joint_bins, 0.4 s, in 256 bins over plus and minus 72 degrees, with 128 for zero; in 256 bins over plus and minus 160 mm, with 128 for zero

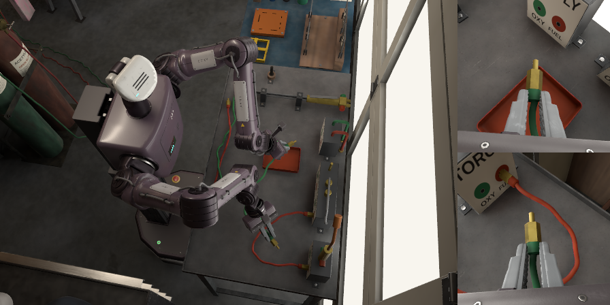R joints 123 17 -141 114 -67 -13 42, 510 -230 104, 43 -42 -80, -69 -72 1, 13. L joints 121 1 -135 106 -69 -6 48, 518 133 106, 46 40 -80, 65 -76 0, 13. Torso joints 732. Base. Camera 528 -597 1493, -14 43 -89, 98 19 -7

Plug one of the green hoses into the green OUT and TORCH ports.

122 156 135 125 140 110 72 0 119 125 138 113 132 118 97 0 128 128 128 128
